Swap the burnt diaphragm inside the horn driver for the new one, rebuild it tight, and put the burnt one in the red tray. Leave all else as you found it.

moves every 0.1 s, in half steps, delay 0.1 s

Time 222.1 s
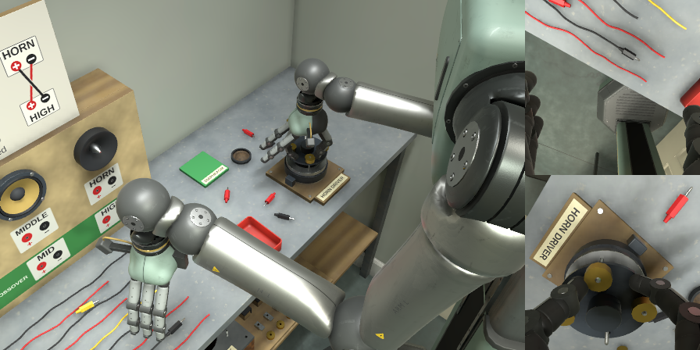C546 R531722479500600500400500493036t500469646i523602630m500523646r477602630e611669443 L460699372500600500528500596126t500576645i523426647m500426647r477426647e538668335

R549496506
R523498556
R493500561
R479502540m500491499
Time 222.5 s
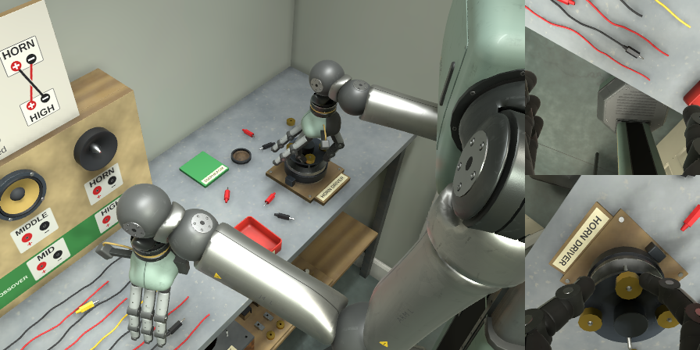C546 R537721482499600500400499493039t500475645i523602630m500532648r477602630e616668437 L460699369500600500527500596126t500576645i523426647m500426647r477426647e538668335

R480502500m500492499
R492500475m500497500
R502498472502480500500t500501500
R502498482500442500500
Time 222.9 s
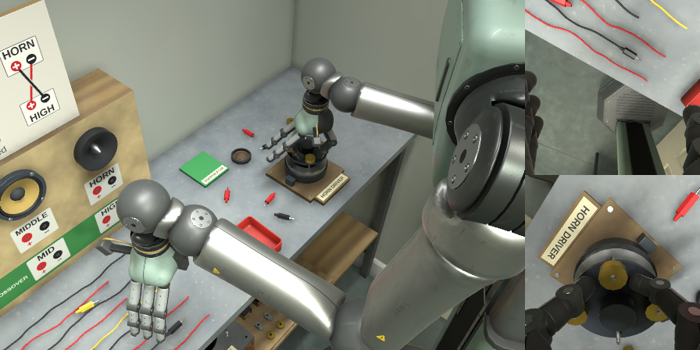C546 R534722482500600500400500492030t500475645i523602630m500523647r477602630e613669440 L460699371500600500528500596126t500576645i523426647m500426647r477426647e538669335

R501500494500416500500t500504500m500497500
R500500500500410500500t500505500m500495500
R502500502500430500500t500505500m500495500
R502500502500466500500t500505500m500495500
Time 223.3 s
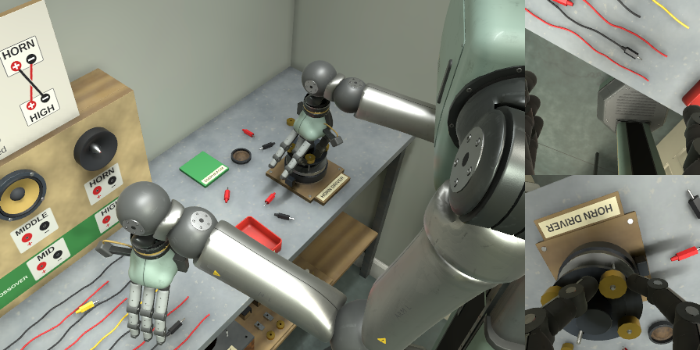C546 R534722480500600500422500437024t500478645i523602630m500520647r477602630e612669436 L460699370500600500528500596126t500576645i523426647m500426647r477426647e538668335

R502498500t500504499m500493498
Rt500514495i500498502m500478491r500496503
Rt500522489i500494505m500465481r500494505
Rt500524488i500493506m500464479r500494505
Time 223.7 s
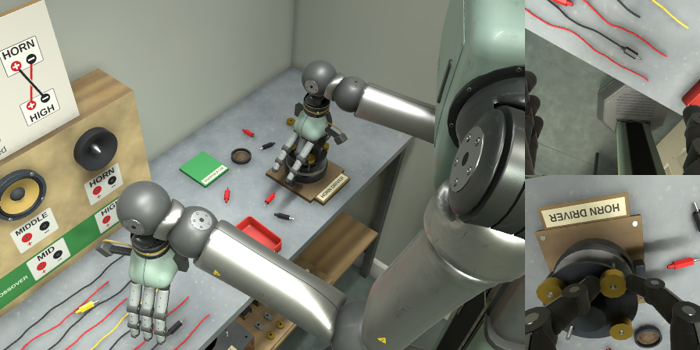C546 R534722480500600500428500431019t500481645i523602630m500518647r477600631e612669435 L460699371500600500528500596126t500576645i523426647m500426647r477426647e538669335

Rt500524488i500493506m500464480r500494505
R502498502t500523489i500494505m500465481r500494505
Rt500524489i500493505m500464480r500493505
Rr500493504
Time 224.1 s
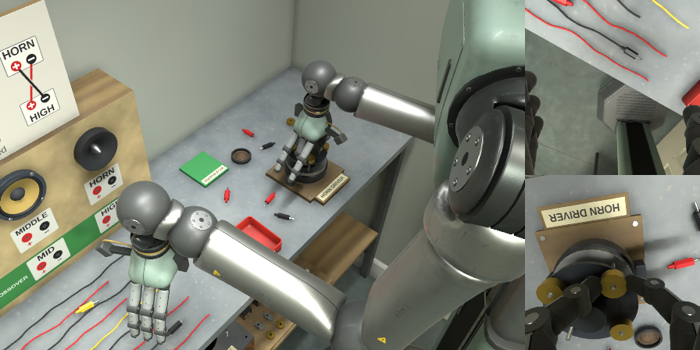C546 R534723480500600500428500431018t500482644i523593638m500517646r477593637e611669435 L460699370500600500528500596126t500576645i523426647m500426647r477426647e538669335

Rr500494504
Rr500493504
Rr500493504
R500498500500504500500i500502499r500495503
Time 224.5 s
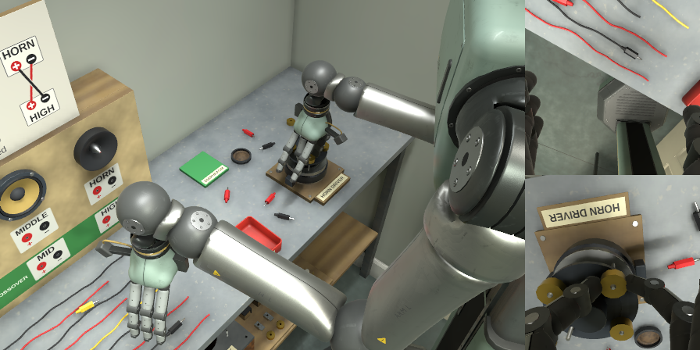C546 R534723480500600500428500431018t500482644i523587642m500517646r477586642e611669435 L460699370500600500528500596126t500576645i523426647m500426647r477426647e538669335

R500498500500510500500r500496502
R502496502500534500500
R502498502500560500500
R502498500502570500500
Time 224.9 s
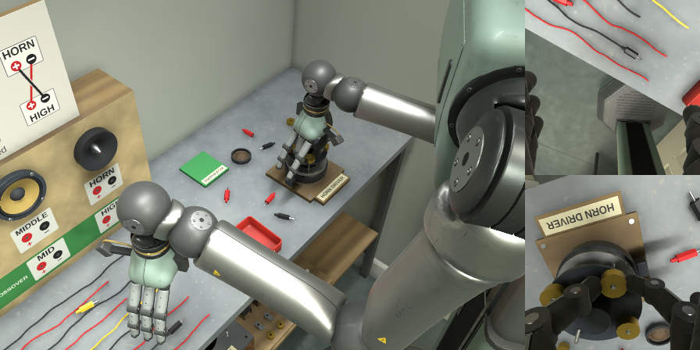C546 R534723480500600500417500444018t500482644i523588641m500518646r477581644e612669435 L460699370500600500528500596126t500576645i523426647m500426647r477426647e538669335

R502498500502572500500t500523489r500498500
R502500502498474500500
R502500502498446500500
hold
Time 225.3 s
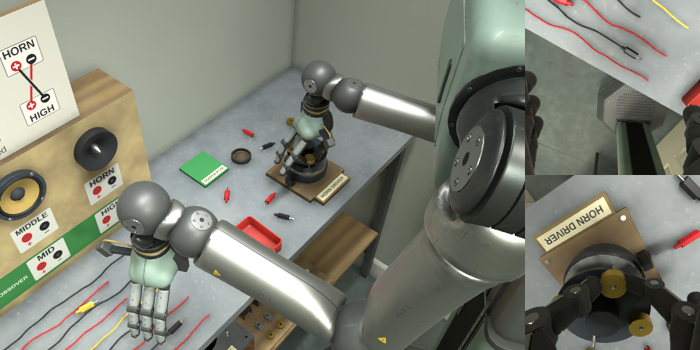C546 R534723480500600499412500453017t500482644i523589640m500517646r477578645e612669437 L460699371500600500528500596126t500576645i523426647m500426647r477426647e538668335

R502498500
hold
Rt500513495m500479491
R502498500502498500500t500501500m500498500
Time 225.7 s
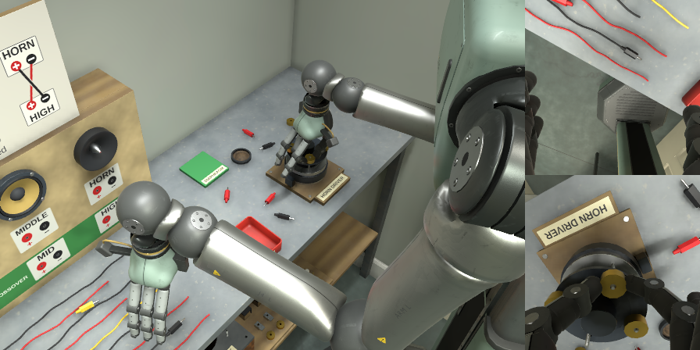C546 R534723480500600499412500453017t500482644i523589640m500517646r477578644e612669436 L460699371500600500528500596126t500576645i523426647m500426647r477426647e538669335

R502496500502496500500t500499500m500501500
hold
Rt500499499m500500499
hold
Rt500496500i500501499m500503500r500502499
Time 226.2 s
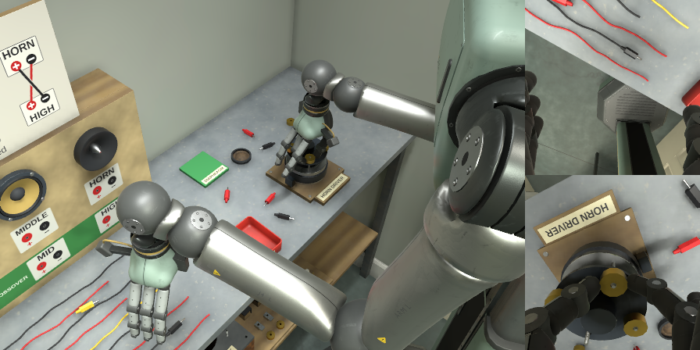C546 R534722481500600500413500451023t500480644i523589640m500520646r477578644e612669437 L460699371500600500528500596126t500576645i523426647m500426647r477426647e538669335

Rt500496500
R502490500t500497500m500503500
R502470500i500506496r500510495
R501452506500504500500t500497501i500510493m500503500r500512493
R498440522500510500500t500496501i500510492m500503500r500517490
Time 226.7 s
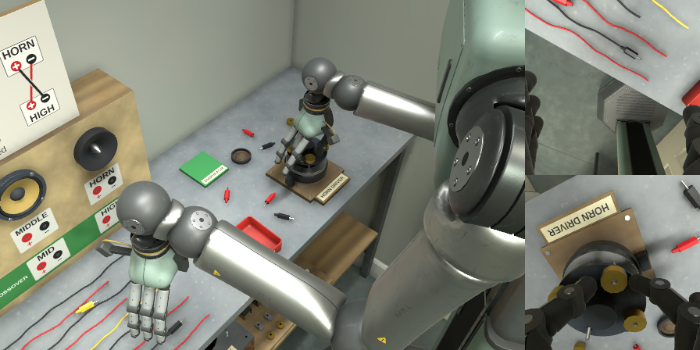C546 R534718481500600500413500451029t500476644i523592638m500523646r477584642e612669438 L460699371500600500528500596126t500576645i523426647m500426647r477426647e538669335

R494450549500516500500i500506495r500514490
R491478581500522500500i500504497r500511492
R488508599500524500500r500506495
R488526601500524500500i500504497
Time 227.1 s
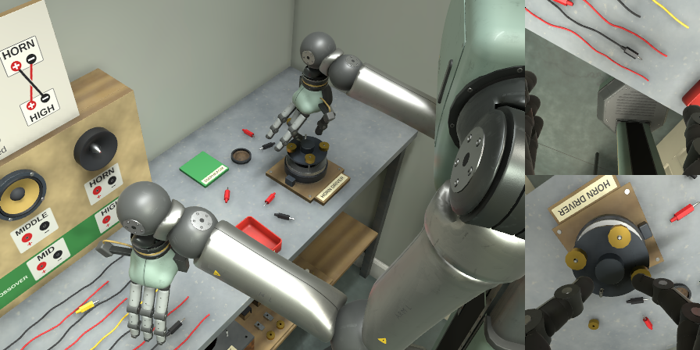C546 R532710491500600500408500462034t500473645i523597634m500526647r477599632e605671442 L460699370500600500528500596126t500576645i523426647m500426647r477426647e538669335

R488534601500524500500i500504496
R490540597502522500500r500501499
R492546593502522502500
R490550595502524502500i500503498
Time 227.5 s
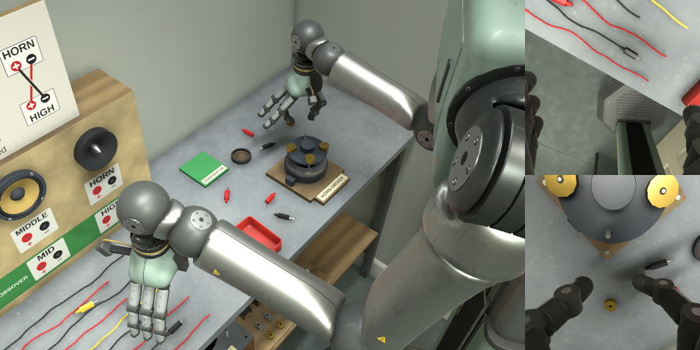C546 R529718514500600499402500478035t500473645i523600632m500526647r477602630e592671451 L460699371500600500528500596126t500576645i523426647m500426647r477426647e538669335

R489550589502524500500i500502498
R491552585502524500500i500504496
R492552573502522502500i500502498
R496546550502520502500
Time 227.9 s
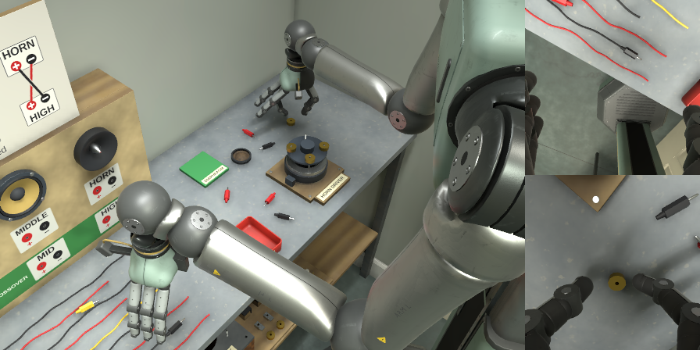C546 R527730534500600499400500497035t500473645i523601631m500526647r477602629e580669462 L460699371500600500528500596126t500576645i523426647m500426647r477426647e538669335

R498534528502516500500
hold
R502500500
hold
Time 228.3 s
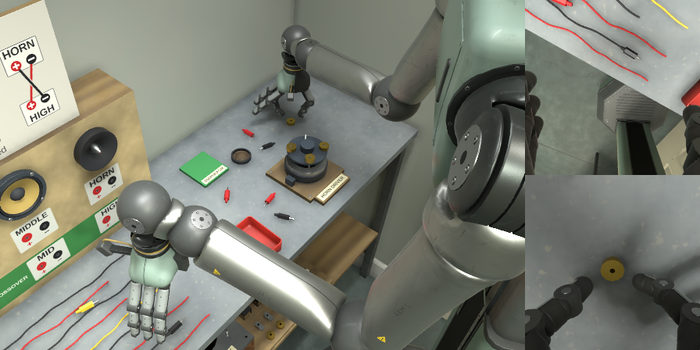C546 R526738542500600499400500508035t500473645i523603629m500526647r477602629e575667468 L460699371500600500528500596126t500576645i523426647m500426647r477426647e538669335

hold
hold
hold
R500498498
hold
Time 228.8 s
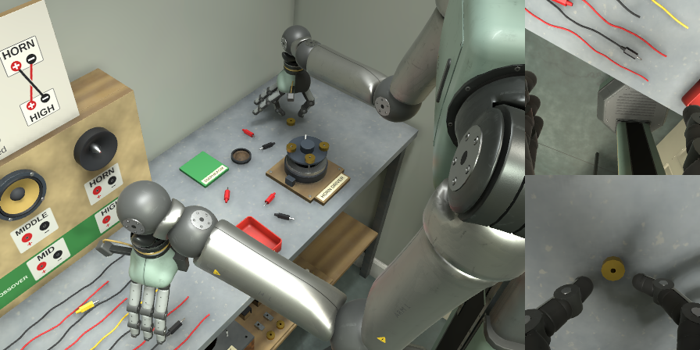C546 R526738541500600500400500508035t500473645i523603629m500526647r477602629e575667467 L460699371500600500528500596126t500576645i523426647m500426647r477426647e538669335

hold
hold
R502514498
R502530496
R502534496
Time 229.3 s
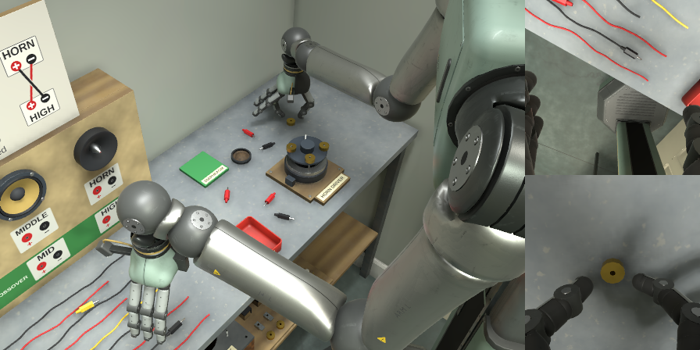C546 R526740541500600500400500508035t500473645i523603629m500526647r477602629e575667467 L460699371500600500528500596126t500576645i523426647m500426647r477426647e538669335

R500526498
R500512498
hold
hold
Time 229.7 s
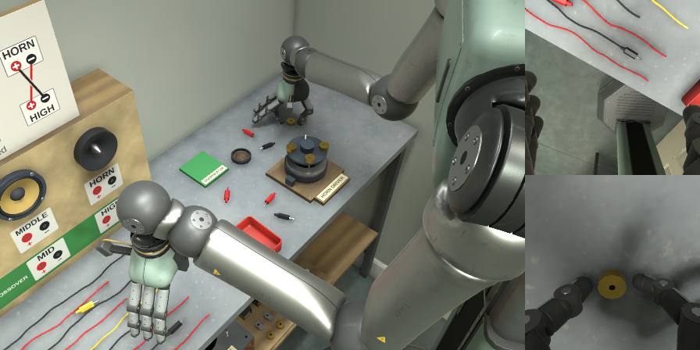C546 R526745541500600500400500508035t500473645i523603629m500526646r477602629e573667468 L460699371500600500528500596126t500576645i523426647m500426647r477426647e538669335

Rt500504500m500497500
Rt500505500m500495500
Rt500505500
Rt500505500m500495500
Rt500505500m500495500
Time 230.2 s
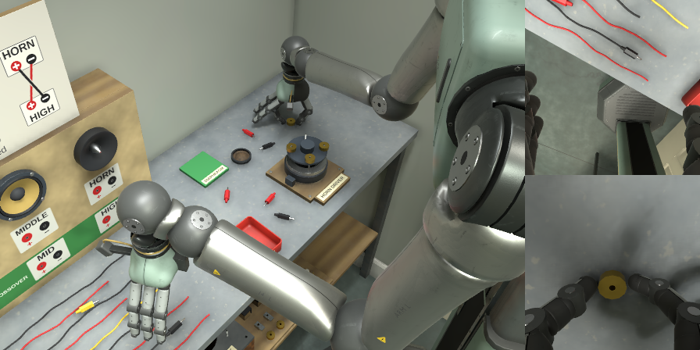C546 R526745541500600500400500508027t500477645i523603629m500522646r477602629e573667468 L460699371500600500528500596126t500576645i523426647m500426647r477426647e538669335

Rt500503499m500496499
Rt500507498i500496504m500490497r500496503
R502498500t500510496i500494505m500485494r500494505
Rt500510496i500494505m500485494r500494505
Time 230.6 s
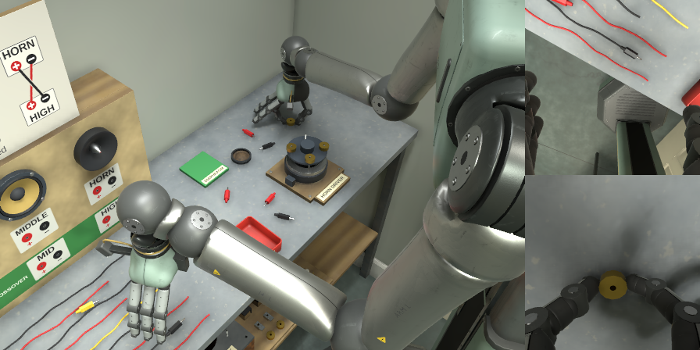C546 R526745541500600500400500508021t500480645i523602630m500519646r477601631e573667468 L460699371500600500528500596126t500576645i523426647m500426647r477426647e538669335

Rt500511496i500494505m500485494r500494505
Ri500494505r500494505
Ri500493505r500493505
Ri500493505r500493504
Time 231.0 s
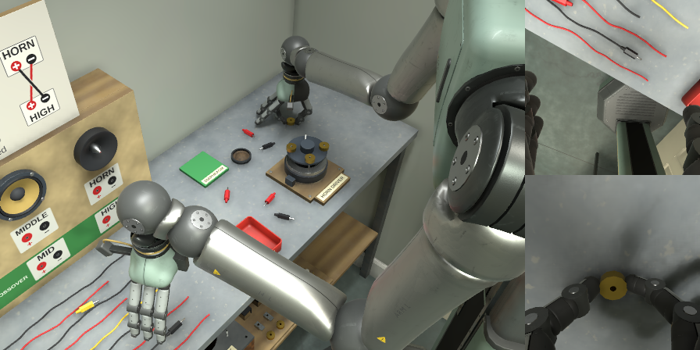C546 R526745541500600500400500508020t500480644i523594636m500518646r477594636e573667468 L460699371500600500528500596126t500576645i523426647m500426647r477426647e538669335

R501486492i500496503r500493504
R503470484502498500500i500495503r500493504
R507454467502494500500i500497502r500493504
R512442447500494500500i500499501r500493504
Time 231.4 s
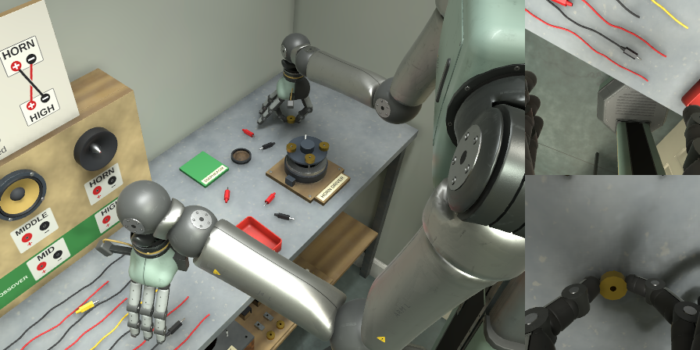C546 R526741539500600501400500506020t500481644i523588641m500518646r477586641e575667466 L460699371500600500528500596126t500576645i523426647m500426647r477426647e538669335

R512436431500494500500i500499501r500494503
R514434423500492500500t500510497i500500499r500495502
R513436421498492500500
R513438417498494500500
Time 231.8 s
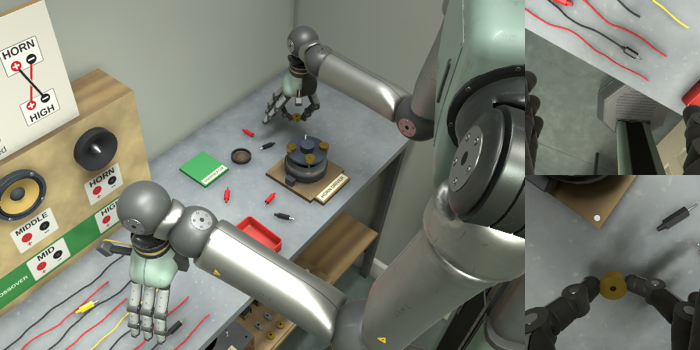C546 R529725522500600501400500500020t500481644i523585643m500518646r477578645e588671454 L460699371500600500528500596126t500576645i523426647m500426647r477426647e538669335

R513444421500494500500e554502479
R514452425500494500500
R513468439498494498500
R508488457498494498500
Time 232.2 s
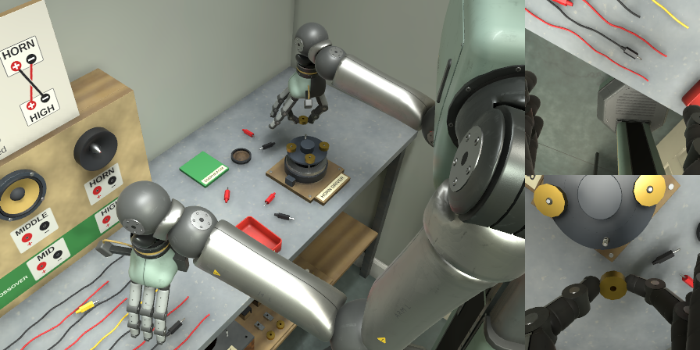C546 R532716508499600501400500496020t500481645i523583644m500518646r477577645e598671450 L460699371500600500528500596126t500576645i523426647m500426647r477426647e538669335

R504502478
hold
R502500498
hold
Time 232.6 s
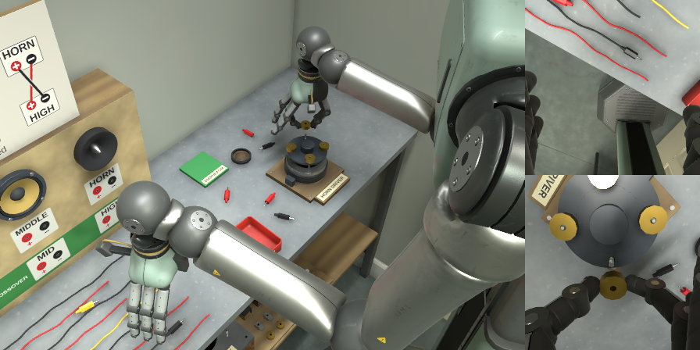C546 R532716503500600500400500494020t500481645i523583644m500518646r477577645e601671448 L460699371500600500528500596126t500576645i523426647m500426647r477426647e538668335

hold
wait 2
R502502496
R501504492500498500500
R503504490
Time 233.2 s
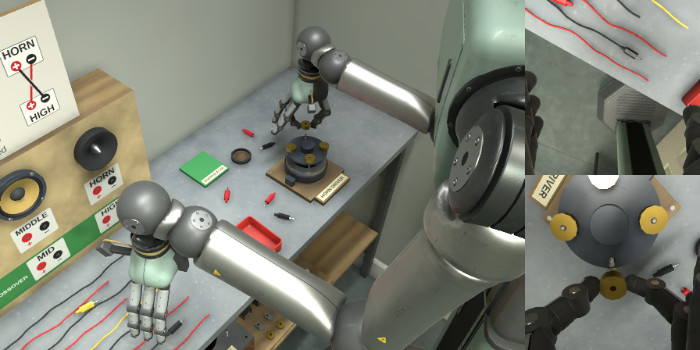C546 R532716503500600500400500494020t500481645i523583644m500518646r477577645e601671448 L460699371500600500528500596126t500576645i523426647m500426647r477426647e538669335

R503504490
R503506490500500502500
R503506494
R502506498
